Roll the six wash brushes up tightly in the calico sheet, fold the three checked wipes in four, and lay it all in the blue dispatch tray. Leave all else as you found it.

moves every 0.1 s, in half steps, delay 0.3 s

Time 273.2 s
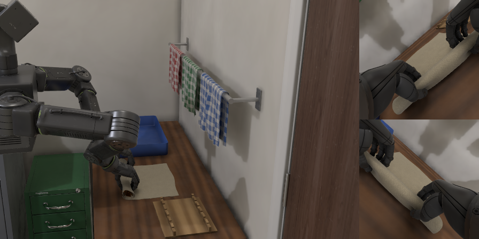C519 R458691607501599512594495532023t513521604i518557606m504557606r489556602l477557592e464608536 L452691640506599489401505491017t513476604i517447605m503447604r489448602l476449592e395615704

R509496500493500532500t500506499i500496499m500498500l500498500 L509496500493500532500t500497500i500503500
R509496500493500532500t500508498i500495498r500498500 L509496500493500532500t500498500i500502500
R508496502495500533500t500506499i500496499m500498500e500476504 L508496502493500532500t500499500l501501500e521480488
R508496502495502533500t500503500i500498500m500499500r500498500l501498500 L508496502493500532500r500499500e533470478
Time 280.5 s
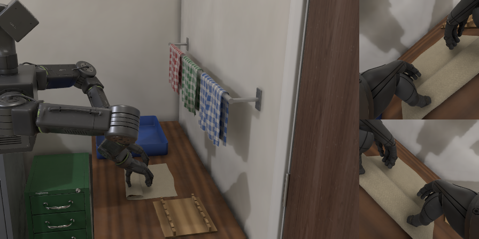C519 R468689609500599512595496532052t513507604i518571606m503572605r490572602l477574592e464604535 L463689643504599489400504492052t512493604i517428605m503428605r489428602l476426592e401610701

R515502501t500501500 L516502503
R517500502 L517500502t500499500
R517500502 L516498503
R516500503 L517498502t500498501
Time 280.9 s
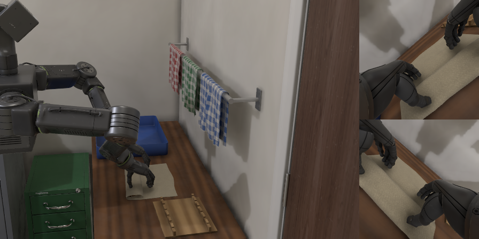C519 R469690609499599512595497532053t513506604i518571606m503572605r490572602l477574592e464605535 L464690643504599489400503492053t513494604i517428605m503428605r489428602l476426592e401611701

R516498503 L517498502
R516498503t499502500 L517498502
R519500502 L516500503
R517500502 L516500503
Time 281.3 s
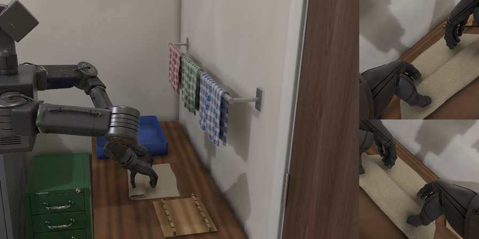C519 R472690610499599512595497532053t513506604i518571606m503572605r490572602l477574592e464605535 L467690643504599489400503492053t513494605i517428605m503428605r489428602l476426592e402611700

R517500502e500494509 L518500504
R517500502e500494509 L517498502
R516500503 L517500502t499499499
R519498502 L516500503
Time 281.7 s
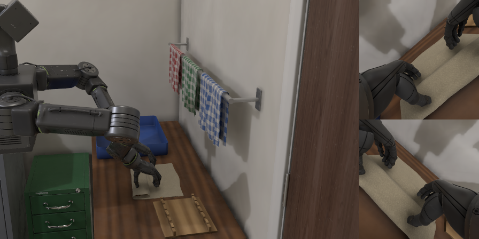C519 R475690610499599512595497532052t512507604i518571606m503572605r490572602l477574592e464605535 L470690644504599489400503492052t513493605i517428605m503428605r489428602l476426592e404610699

R519498502 L516500503
R516498503 L516498503
R516500503e499514497 L517498502
R514500502t500501501e499518493 L515498501
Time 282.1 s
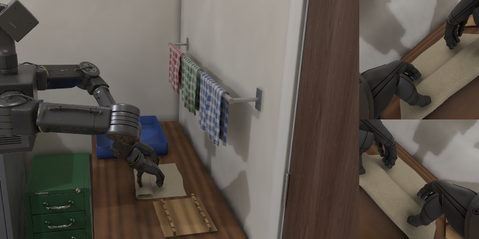C519 R478690611499599512595497532052t512507604i518571606m503572605r490572602l477574592e464604536 L473690645504599489400503492052t513493604i517428605m503428605r489428602l476426592e405610698

R513500502e499520488 L514500502
R509500500 Le511498492
R507500499 L506500501
R504500500t500502500
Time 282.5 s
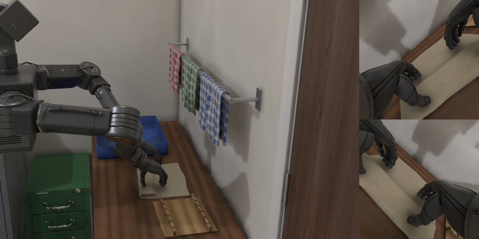C519 R481690612499599512595497532052t512507605i518571606m503572605r490572602l477574592e464605536 L476690645504599489400503492052t512493604i517428605m503428605r489428602l476426592e406610697

hold
Rt500502499
Rt500502499
Lt500500501
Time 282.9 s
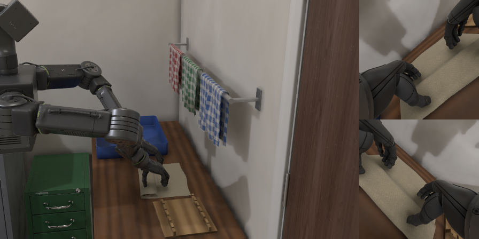C519 R482690612499599512595497532053t513507605i518571606m503572605r490572602l477574592e464606535 L477690646504599489400503492052t512493604i517428605m503428605r489428602l476426592e407609697

hold
hold
hold
R498498499 L500496500
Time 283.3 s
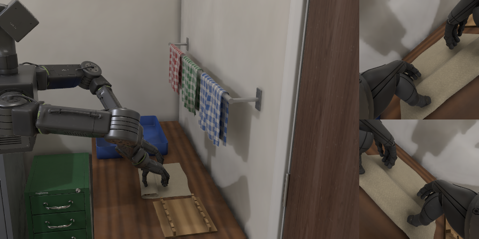C519 R483690612499599512595496532051t513508604i518571606m503572605r490572602l477574592e464606535 L477690646504599489400504492052t512493605i517428605m503428605r489428602l476426592e407609696

R500494500 L500494500i500501500m500501500
R500490500499500502500 L502488501499500502500t500499499i500503500r500505500l501505500
R502486501i500499499m500499500r500499500l500499500 L503484499t501494499i500505500m500502500r500506500l501506500
R506482501498500504500 L506480501498500504500t501492499i500506500m500503500r500506500l500505499
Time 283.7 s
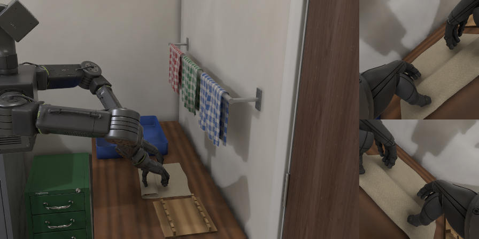C519 R482690612500599512595496532051t513508604i518571606m503572605r490572602l477574592e464606535 L477690646504599489400504492052t512493605i517428605m503428605r489428602l476426592e407609696

R510482503500500504500t500501500i500498500m500498500r500498500l500498500 L511480501498500504500t500499500i500499500m500501500r500498500l500497499
R516484503499500506500 L519484502499500506500t500502500i500498500
R522490504t500502500i500498500m500498500r500498500l500498500 L527490504t499502500i500499500m500501500r500498500l500498500
R531494506498500504500t500504500i500498500m500499500 L532496507500500504500
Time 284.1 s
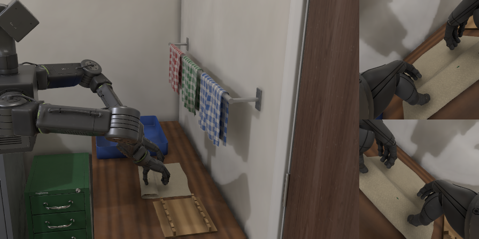C519 R483688612498599512595498532050t513508604i518570605m503571605r490571602l477573592e464605535 L478688646503599488400502492042t513487604i517434605m503431605r489434602l477433592e407607697

R533500505498500504500t500509500i500496500m500498500r500498500l500498500 L535498506498500504500t500499500i500502500m500502500r500502500l500502500
R533502505498500504500t500501500i500499500m500500501r500498500 L534502508t500496500m500501500l500502500e524492478
R529504505t500504500i500497500m500498500e500500518 L531504504498500504500t501491499i500504500m500501500
R522506504501500503500t500497500i500500501 L524506505t500498500i500501500
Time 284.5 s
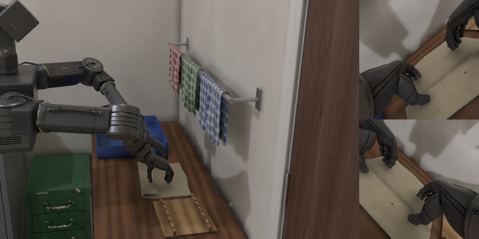C519 R487687613495599511595501532045t513511604i518568605m503569605r490569602l477570592e464603535 L482687647500599488400499492045t512489604i517432605m503431605r489431602l477430592e410605695

R517510502i500501500 L519508502t500503500i500499500m500501500
R511514501i500501500 L510512503
R507516499 L506516501
R503516499 L504518500
